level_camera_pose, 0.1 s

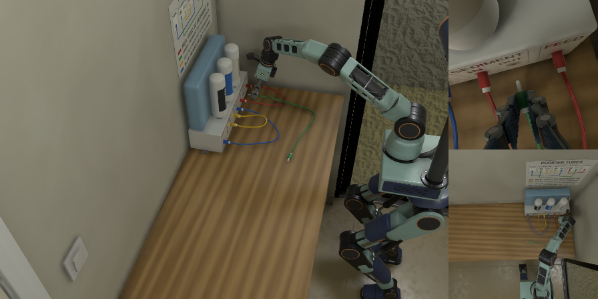R 60 1416 1757, -28 96 9, 28 -1 96, 14. Base. Camera 1472, -4 71 70, 100 6 0
R515854689472596509528499596014 B500500500

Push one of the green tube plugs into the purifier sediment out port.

R514854690472596509528499596000
